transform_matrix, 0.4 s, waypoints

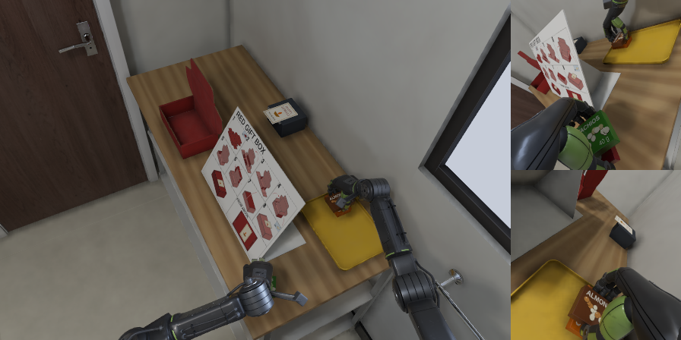R 711 -189 46, 2 0 -100, 94 35 2, 53, tips 15 12 125, 21 80 125, 4 80 126, -13 80 122, -28 76 110. L 412 106 108, -1 0 -100, -98 21 1, 80, tips 15 0 125, 21 -95 126, 4 -96 125, -13 -96 122, -28 -93 108. Base. Camera -7 204 1188, 60 -9 -79, -12 -99 3
right matrix: -0.345 0.938 0.022 0.711 0.938 0.346 -0.001 -0.189 -0.009 0.020 -1.000 0.046; gripper: 0.053; thumb: 0.015 0.012 0.125; index: 0.021 0.080 0.125; middle: 0.004 0.080 0.126; ring: -0.013 0.080 0.122; little: -0.028 0.076 0.110
left matrix: -0.211 -0.977 -0.005 0.412 -0.977 0.211 0.000 0.106 0.001 0.005 -1.000 0.108; gripper: 0.080; thumb: 0.015 0.000 0.125; index: 0.021 -0.095 0.126; middle: 0.004 -0.096 0.125; ring: -0.013 -0.096 0.122; little: -0.028 -0.093 0.108
base: 0.000 0.000 0.000

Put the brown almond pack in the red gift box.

right matrix: -0.345 0.938 0.022 0.711 0.938 0.346 -0.002 -0.189 -0.009 0.020 -1.000 0.046; gripper: 0.095; thumb: 0.016 -0.007 0.125; index: 0.021 0.103 0.125; middle: 0.004 0.104 0.126; ring: -0.013 0.101 0.122; little: -0.028 0.103 0.103
left gripper: 0.066; thumb: 0.015 -0.009 0.125; index: 0.021 -0.090 0.127; middle: 0.005 -0.094 0.125; ring: -0.013 -0.094 0.122
